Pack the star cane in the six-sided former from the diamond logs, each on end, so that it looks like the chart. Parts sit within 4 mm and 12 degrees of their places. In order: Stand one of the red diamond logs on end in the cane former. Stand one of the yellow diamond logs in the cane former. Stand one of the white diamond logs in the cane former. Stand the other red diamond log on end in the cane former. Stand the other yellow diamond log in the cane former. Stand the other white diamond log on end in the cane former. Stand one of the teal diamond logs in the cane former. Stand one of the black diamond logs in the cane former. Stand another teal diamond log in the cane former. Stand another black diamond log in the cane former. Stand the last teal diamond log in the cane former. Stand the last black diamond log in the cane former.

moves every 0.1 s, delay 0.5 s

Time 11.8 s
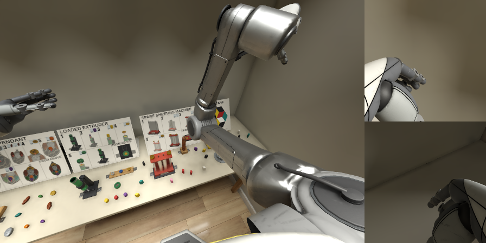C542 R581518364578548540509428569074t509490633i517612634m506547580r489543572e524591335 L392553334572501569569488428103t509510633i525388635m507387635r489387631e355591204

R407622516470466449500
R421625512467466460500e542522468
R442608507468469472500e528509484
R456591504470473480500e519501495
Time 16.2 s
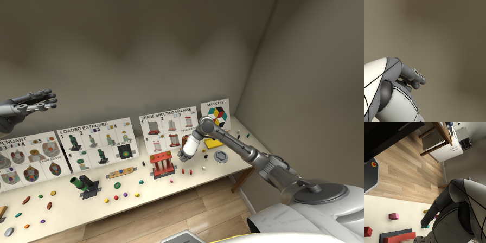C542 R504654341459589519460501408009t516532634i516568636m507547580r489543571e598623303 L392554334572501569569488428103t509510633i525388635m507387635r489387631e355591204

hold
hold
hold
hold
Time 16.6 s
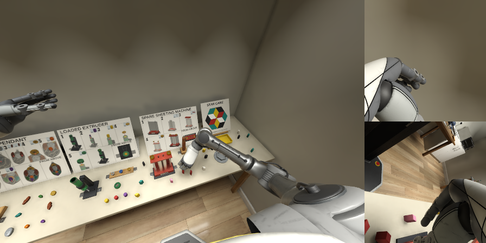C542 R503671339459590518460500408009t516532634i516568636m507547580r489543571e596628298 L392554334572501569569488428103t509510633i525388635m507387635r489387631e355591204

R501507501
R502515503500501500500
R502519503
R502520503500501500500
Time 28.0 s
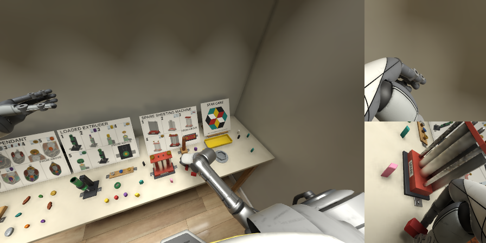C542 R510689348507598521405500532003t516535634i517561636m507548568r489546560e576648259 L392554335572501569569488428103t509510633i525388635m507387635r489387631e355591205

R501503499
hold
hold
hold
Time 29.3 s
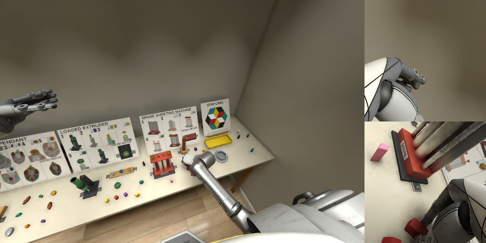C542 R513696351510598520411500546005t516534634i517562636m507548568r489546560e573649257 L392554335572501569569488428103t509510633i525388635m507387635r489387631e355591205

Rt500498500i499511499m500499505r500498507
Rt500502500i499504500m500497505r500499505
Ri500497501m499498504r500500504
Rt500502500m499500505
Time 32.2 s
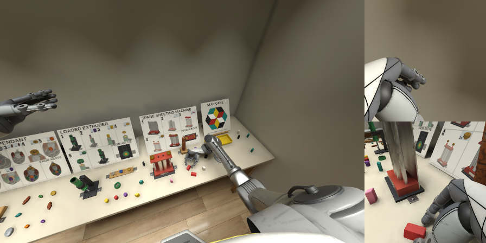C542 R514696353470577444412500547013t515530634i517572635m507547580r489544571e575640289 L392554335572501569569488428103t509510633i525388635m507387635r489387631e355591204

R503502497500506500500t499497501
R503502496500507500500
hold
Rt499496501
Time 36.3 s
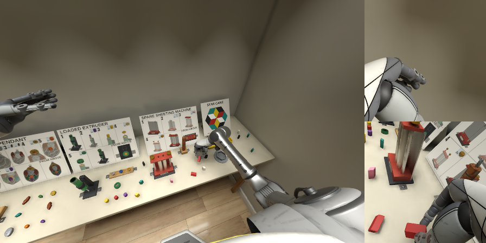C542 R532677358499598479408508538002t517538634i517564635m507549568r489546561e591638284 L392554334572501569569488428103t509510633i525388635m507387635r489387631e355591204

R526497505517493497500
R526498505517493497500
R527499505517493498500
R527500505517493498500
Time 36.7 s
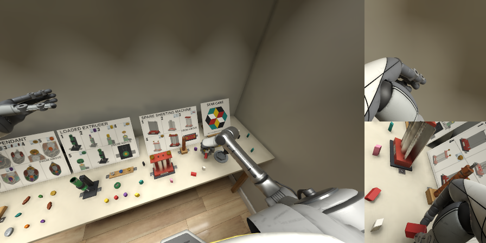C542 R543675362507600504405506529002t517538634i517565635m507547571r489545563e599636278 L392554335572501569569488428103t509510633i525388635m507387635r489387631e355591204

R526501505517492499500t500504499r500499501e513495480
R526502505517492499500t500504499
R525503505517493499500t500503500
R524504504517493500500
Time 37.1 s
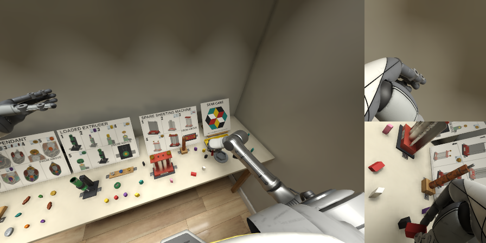C542 R554674366510595529402504520002t517538634i517565635m507547572r489545564e607633271 L391554335572501569569488428103t509510633i525388635m507387635r489387631e355591204

R523505504517493500500t500503499
R521506503516494500500t500503499
R516506502514495501500t500504499
R510506501511496501500t500504499
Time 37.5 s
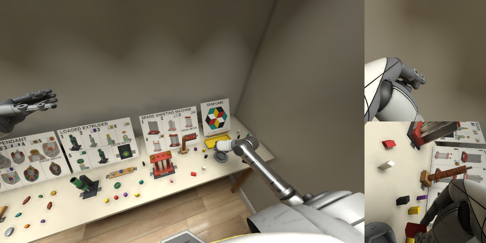C542 R565674369507585553400502510002t517538634i517565635m507547572r489545565e614631262 L391554335572501569569488428103t509510633i525388635m507387635r489387631e355591205

R504503500t500503499
R501501499t499503499
Rt499503499
Rt500503499
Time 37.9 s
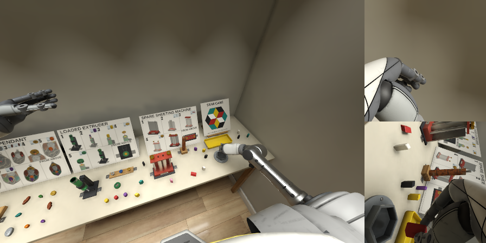C542 R574676372501570572400501500002t517538634i517565635m507547572r489544565e620627256 L391554335572501569569488428103t509510633i525388635m507387635r489387631e354591205

hold
hold
R500499499
R499499498
hold
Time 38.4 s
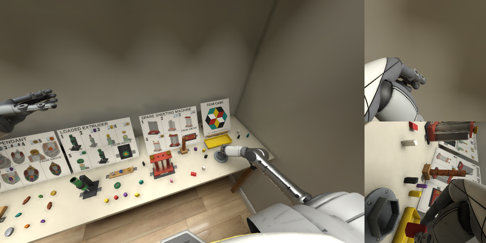C542 R575677373499564577400500498002t517538634i517565635m507547572r489544565e622625254 L391554335572501569569488428103t509510633i525388635m507387635r489387631e354591205

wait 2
R502503499500501501500
R503506498500503502500
R502508497500503502500
R501508498500502502500
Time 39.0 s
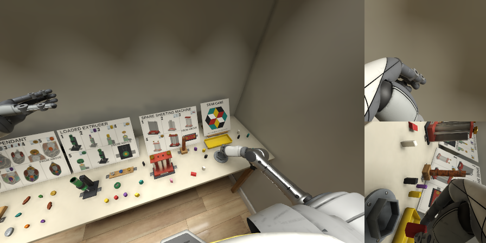C542 R575677372499564576400500498002t517538634i517565635m507547572r489544565e622625254 L391554335572501569569488428103t509510633i525388635m507387635r489387631e354591205

R501510499
R500513499e494505501
R500514499
R500512499
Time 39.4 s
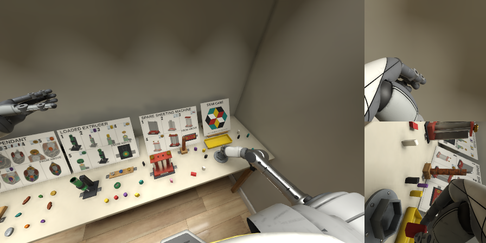C542 R576679372499565576400498501002t517538634i517565635m507547572r489544565e621626253 L391554335572501569569488428103t509510633i525388635m507387635r489387631e354591205

R500511499
R500510499
R501507499
R500504500
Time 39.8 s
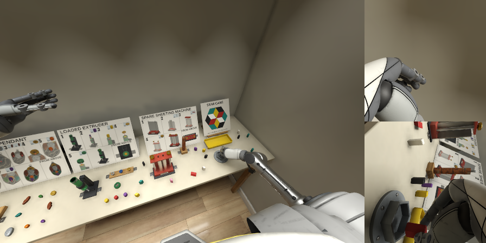C542 R576684372499565576400497502002t517538634i517565635m507547572r489544565e620627253 L391554335572501569569488428103t509510633i525388635m507387635r489387631e354591205

R500502500
R501501499
hold
hold
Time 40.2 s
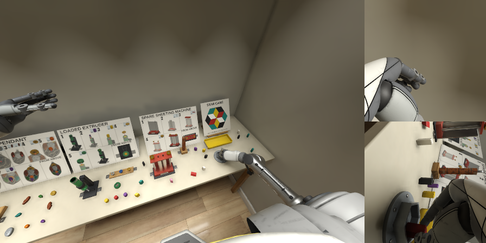C542 R576689372499565576400497501002t517538634i517565635m507547572r489544565e618628254 L391554335572501569569488428103t509510633i525388635m507387635r489387631e354591205

hold
hold
hold
hold
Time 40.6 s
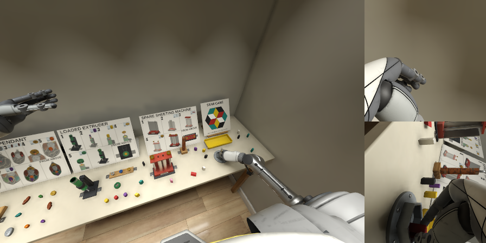C542 R576690372499565576400497502002t517538634i517565635m507547572r489544565e618629254 L391554335572501569569488428103t509510633i525388635m507387635r489387631e354591205

R501500500
hold
hold
hold
Rt500502500i500499500
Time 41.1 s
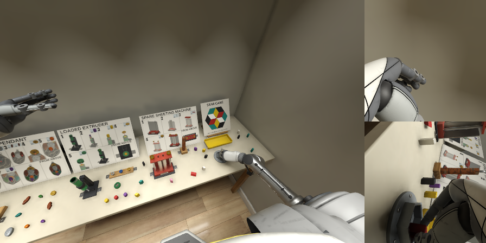C542 R576690372499565576400497502002t517538634i517565635m507547572r489544565e618629254 L391554335572501569569488428103t509510633i525388635m507387635r489387631e354591205

Rt500499500i500499500
Ri500501500
hold
Rt500499500i500501500
Ri500501500
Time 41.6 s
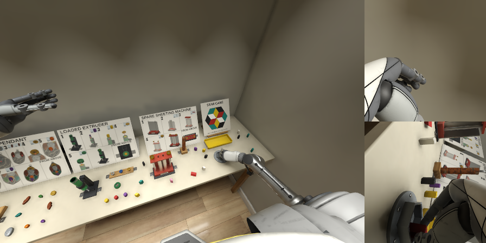C542 R576690372499565576400497502002t517538634i517565635m507547572r489544565e618629254 L391554335572501569569488428103t509510633i525388635m507387635r489387631e355591205

R500496499t500499500
R500492499t500497500m500500502r500499503
R500488499t499497500i499501500m500499504r500499504
R500485500499502500500m500498504r500499505
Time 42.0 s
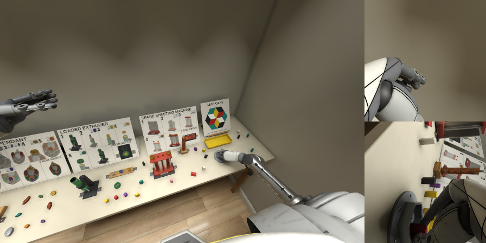C542 R576690372499565576400497502003t516537634i517566635m507547572r489544565e618629254 L391554335572501569569488428103t509510633i525388635m507387635r489387631e354591205

R495484501497505500500t500498500m499499504r500500503
R487486503493509500500r500500502
R481488505491513501500
R478490506490515501500m500501502
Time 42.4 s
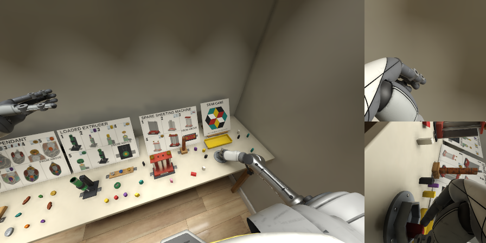C542 R576688372499565576400497502006t516535634i517567635m507547574r489544567e618628254 L391554335572501569569488428103t509510633i525388635m507387635r489387631e354591205

R477492506490516501500e450529506
R476494507490516502500
R475496507490516503500m500501501
R475497507490516503500
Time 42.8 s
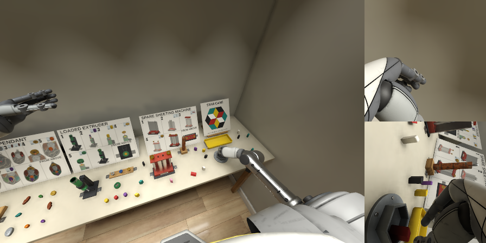C542 R572683373506570571401497511008t516533634i516568635m507545578r489543571e615631253 L391554335572501569569488428103t509510633i525388635m507387635r489387631e354591205

R475498507490516504500
R475499507490516504500
R475500507490516505500e462506519
R476501507491515506500e477501519
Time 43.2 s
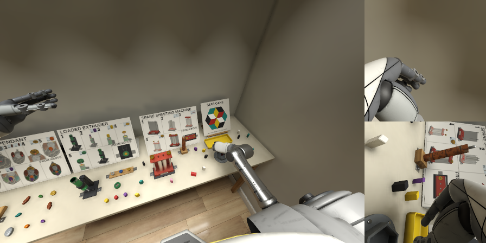C542 R563680375518580557406498534009t516532634i516568635m507546580r489543571e597642255 L391554335572501569569488428103t509510633i525388635m507387635r489387631e355591205

R479503507492515506500e487499519
R482505506492515506500e489498518
R485508505493513506500e490498514
R491510503495510505500e494499509
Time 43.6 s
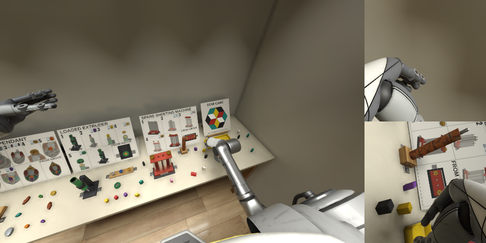C542 R553680378524589539417499555009t516532634i516568635m507547580r489543571e578647262 L391554335572501569569488428103t509510633i525388635m507387635r489387631e355591205

R496508501498506503500e497500505
R500504500
hold
hold
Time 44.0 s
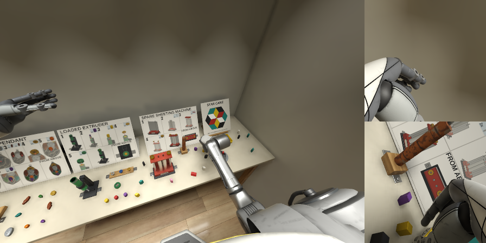C542 R544682380523595521431500573009t516532634i516568635m507547580r489543571e571647269 L392554335572501569569488428103t509510633i525388635m507387635r489387631e355591204

hold
Re511497504
Re530492509
R501499499e543487513
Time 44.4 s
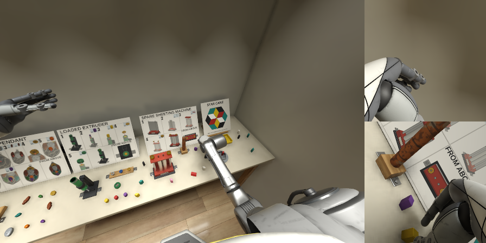C542 R542685381521596517437500578009t516532634i516568635m507547580r489543571e569647271 L392554334572501569569488428103t509510633i525388635m507387635r489387631e355591204

Re547483517
Re545480519
Re542477521
Re538474523
Re535471525
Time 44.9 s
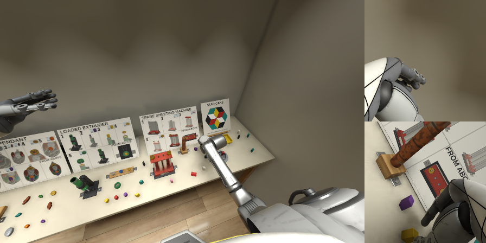C542 R542685381521596517437500577009t516532634i516568635m507547580r489543571e575646273 L392554335572501569569488428103t509510633i525388635m507387635r489387631e355591204

Re531470526
Re520478519
hold
hold
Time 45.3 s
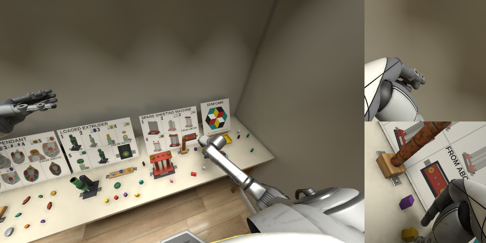C542 R542685381521596517437500578009t516532634i516568635m507547580r489543571e594638280 L391554335572501569569488428103t509510633i525388635m507387635r489387631e355591204

R500499499
hold
R501500499
R501503499499500501500
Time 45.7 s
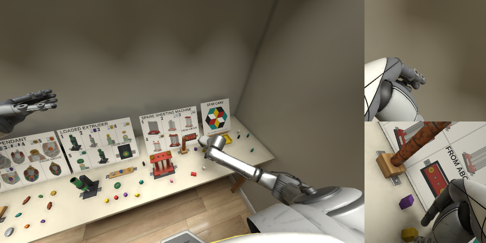C542 R542685381521596517437500578009t516532634i516568635m507547580r489543571e606627289 L391554334572501569569488428103t509510633i525388635m507387635r489387631e355591204

R502506499
R501508499
R501509499
R500508499
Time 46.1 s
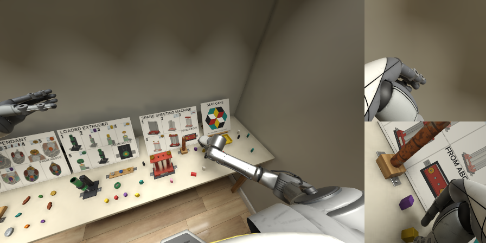C542 R542685381521596517437500577009t516532634i516568635m507547580r489543571e607627289 L392554334572501569569488428103t509510633i525388635m507387635r489387631e355591204

R500506499
R501503500
hold
hold
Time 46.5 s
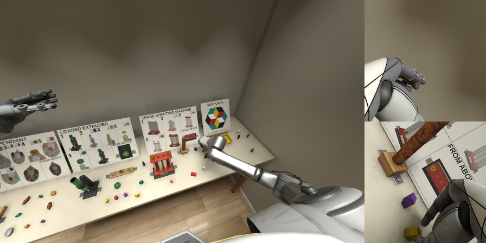C542 R542688381520597516437500577009t516532634i516568635m507547580r489543571e606627289 L392554334572501569569488428103t509510633i525388635m507387635r489387631e355591204

hold
Rt500502500i500498500
Rt500504500i500496500
hold
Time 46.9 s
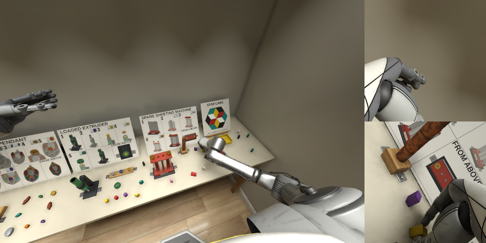C542 R542691381520597516437500577009t516532634i516568635m507547580r489543571e605628288 L392554334572501569569488428103t509510633i525388635m507387635r489387631e355591204

Rt500503500i500496500
Rt500503500i500496500
Rt500503500i500496500
Rt500502499i500498499
Rt500506498i501494498m500500497r500500498
R501500499t501511496i502490496r500500497
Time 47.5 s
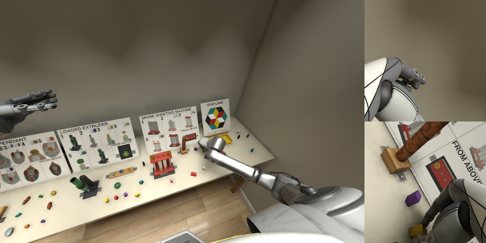C542 R542691381520597516437500577004t516536634i517565635m507547580r489543571e605628288 L392554334572501569569488428103t509510633i525388635m507387635r489387631e355591204

Rt501510497m500500496r500500497
R500496499t501510497i502490497m500500497r500500497
R500489499t500510497m500500497r500500497
R502480499500503500500t501510497m500500497r500500497
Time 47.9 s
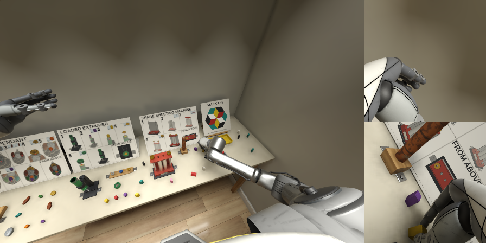C542 R542691381520597516437500577002t516537634i517563636m507547580r489543571e605628288 L392554334572501569569488428103t509510633i525388635m507387635r489387631e355591204

R504473499500508500500t501510497m500500497r500501497
R507472499500512500500
R509476498500516500500t501510497m500500497r500501497
R512482497500519500500
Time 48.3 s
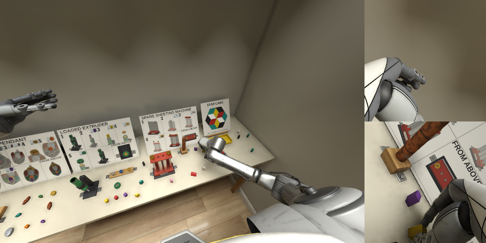C542 R542690381520597516437500577001t516538634i518562635m507547576r489543567e605628288 L392554334572501569569488428103t509510633i525388635m507387635r489387631e355591204

R514487497500519499500t501510497m500500497r500501498
R515490497500519499500
R516491498500519499500t501510497m500501498r500502499
R515493497500519499500
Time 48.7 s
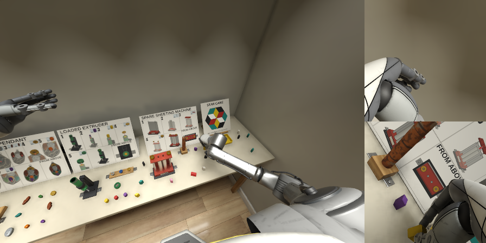C542 R543681381521597514445500583001t516538634i518562635m507547573r489544563e606627288 L392554334572501569569488428103t509510633i525388635m507387635r489387631e355591204

R515494497500519499500e489506501
R516495497500520499500
R516496497500520499500
R516498497500519499500
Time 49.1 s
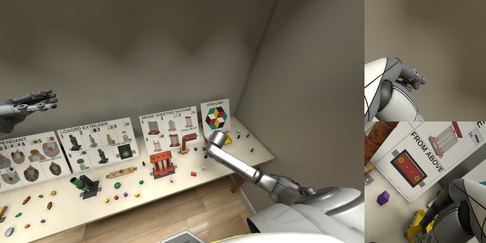C542 R549674380524597508470500595001t516538634i518562635m507548569r489545561e603631285 L392554335572501569569488428103t509510633i525388635m507387635r489387631e355591204

R516498498500519499500
R516499497500519500500
R516500497500519499500
R516502497500519499500
